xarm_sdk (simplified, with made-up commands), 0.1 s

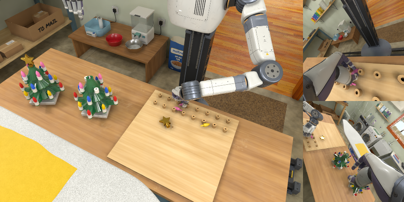R 460 -381 383, 0 0 -100, 83 56 0, 11, tips 15 29 124, 15 66 125, 7 44 75, -10 40 66, -21 39 60. L 418 107 23, 0 0 -100, 80 59 0, 2, tips 15 -34 124, 16 -59 125, 6 -44 73, -10 -40 66, -21 -39 59. Base. Camera 1127 301 843, -59 -31 -74, -46 89 0
right.set_servo_cartesian([460.0, -381.2, 382.9, 179.8, 0.0, 124.4])
right.set_gripper_position(95)
right.move_thumb(15.4, 28.9, 124.0)
right.move_index(15.4, 65.5, 125.4)
right.move_middle(6.5, 43.8, 74.5)
right.move_ring(-9.7, 39.9, 66.0)
right.move_little(-21.4, 38.8, 59.7)
left.set_servo_cartesian([418.0, 107.0, 22.6, 179.8, 0.1, 126.4])
left.set_gripper_position(20)
left.move_thumb(15.0, -34.0, 123.7)
left.move_index(16.4, -58.6, 124.9)
left.move_middle(6.2, -43.9, 73.4)
left.move_ring(-9.5, -40.3, 65.5)
left.move_little(-20.9, -38.9, 59.4)
base.move(0.0, 0.0, 0.0)

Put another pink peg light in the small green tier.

right.set_servo_cartesian([460.3, -381.0, 383.0, 179.8, 0.0, 124.4])
right.set_gripper_position(97)
right.move_thumb(15.4, 28.7, 124.0)
right.move_index(14.9, 64.9, 125.5)
right.move_middle(6.5, 43.9, 74.7)
right.move_ring(-9.7, 40.0, 65.4)
right.move_little(-20.9, 39.0, 59.1)
left.set_servo_cartesian([418.4, 107.8, 21.5, 179.7, 0.0, 126.5])
left.set_gripper_position(0)
left.move_thumb(17.0, -51.0, 117.7)
left.move_index(18.3, -41.6, 118.9)
left.move_middle(6.2, -44.1, 70.7)
left.move_ring(-9.5, -40.3, 62.9)
left.move_little(-19.9, -38.9, 56.4)
